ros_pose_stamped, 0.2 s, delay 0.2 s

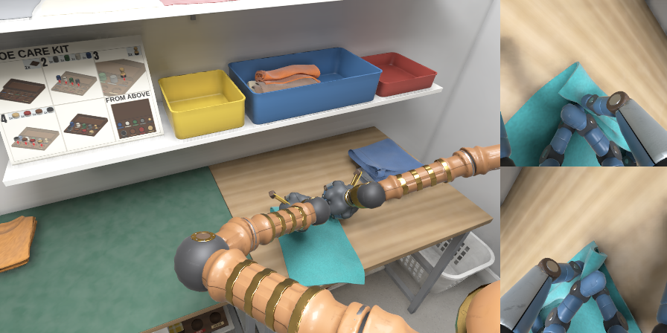R 797 -62 33, 67 4 -74, -74 2 -67, 3, tips 0 -9 178, 139 0 161, 0 14 177, 22 0 138. L 795 96 32, 67 -7 -74, 74 -2 67, 2, tips 0 9 177, 140 0 161, 0 -13 177, 23 0 138. Base. Camera 85 512 920, 72 -27 -64, -35 -94 1
right_pose: {position: {x: 0.7965, y: -0.0617, z: 0.0328}, orientation: {x: -0.659, y: 0.661, z: -0.239, w: 0.268}}
right_gripper: {position: 0.0029}
right_thumb: {thumb_x: 0.0000, thumb_y: -0.0088, thumb_z: 0.1775}
right_index: {index_x: 0.1386, index_y: -0.0002, index_z: 0.1613}
right_middle: {middle_x: -0.0001, middle_y: 0.0137, middle_z: 0.1773}
right_ring: {ring_x: 0.0219, ring_y: -0.0002, ring_z: 0.1378}
left_pose: {position: {x: 0.7952, y: 0.0962, z: 0.0322}, orientation: {x: 0.676, y: 0.644, z: 0.232, w: 0.274}}
left_gripper: {position: 0.0017}
left_thumb: {thumb_x: 0.0000, thumb_y: 0.0088, thumb_z: 0.1773}
left_index: {index_x: 0.1397, index_y: 0.0000, index_z: 0.1610}
left_middle: {middle_x: -0.0003, middle_y: -0.0125, middle_z: 0.1767}
left_ring: {ring_x: 0.0225, ring_y: 0.0001, ring_z: 0.1378}
base: {forward: 0.0000, left: 0.0000, turn_left: 0.000}

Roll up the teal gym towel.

right_pose: {position: {x: 0.8095, y: -0.0617, z: 0.0332}, orientation: {x: -0.659, y: 0.661, z: -0.239, w: 0.269}}
right_gripper: {position: 0.0000}
right_thumb: {thumb_x: 0.0000, thumb_y: 0.0047, thumb_z: 0.1691}
right_index: {index_x: 0.1397, index_y: -0.0002, index_z: 0.1603}
right_middle: {middle_x: 0.0000, middle_y: -0.0006, middle_z: 0.1696}
right_ring: {ring_x: 0.0221, ring_y: -0.0002, ring_z: 0.1375}
left_pose: {position: {x: 0.8082, y: 0.0960, z: 0.0321}, orientation: {x: 0.676, y: 0.644, z: 0.232, w: 0.274}}
left_gripper: {position: 0.0000}
left_thumb: {thumb_x: 0.0000, thumb_y: -0.0046, thumb_z: 0.1689}
left_index: {index_x: 0.1398, index_y: 0.0000, index_z: 0.1612}
left_middle: {middle_x: -0.0001, middle_y: 0.0013, middle_z: 0.1690}
left_ring: {ring_x: 0.0226, ring_y: 0.0001, ring_z: 0.1378}
base: {forward: 0.0000, left: 0.0001, turn_left: 0.000}
